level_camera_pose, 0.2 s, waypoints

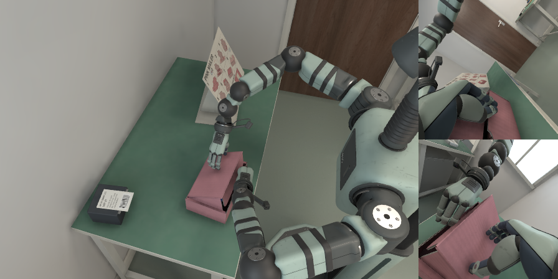R 45 916 684, 7 100 -4, -44 0 -90, 59, tips 11 3 105, 17 76 105, 3 75 105, -11 76 102. L 135 966 632, 0 92 40, -20 39 -90, 0, tips 12 -35 104, 18 -43 106, 3 -41 105, -10 -42 102. Base. Camera 1830, 0 76 65, 100 0 0
R511729421507600496456500410059t500500500i500500500m500500500r500500500 L534741408500592540480539410000t500500500i500500500m500500500r500500500 B500500500

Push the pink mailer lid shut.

R513733420503600499457500410060t502500499i501499500 L534742408483587546473541413000t500497499i500504499m500501500r500499500
